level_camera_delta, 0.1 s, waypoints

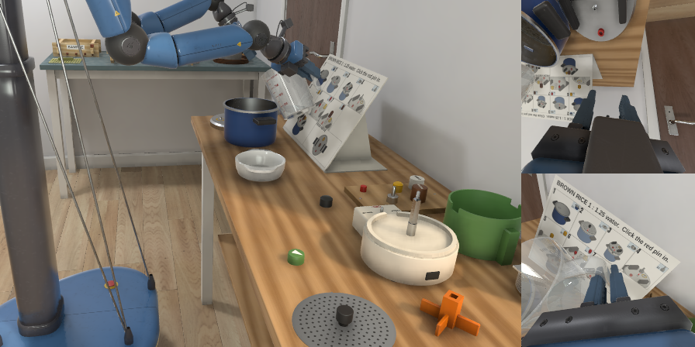R 161 240 1368, 75 48 45, 66 -51 -56, 13. L -21 247 1730, 61 79 -4, 7 0 100, 45. Base. Camera 488, 2 37 93, 100 -5 0

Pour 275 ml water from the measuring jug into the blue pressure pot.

R499500500500500500487 L500500500499500500500 B500500500
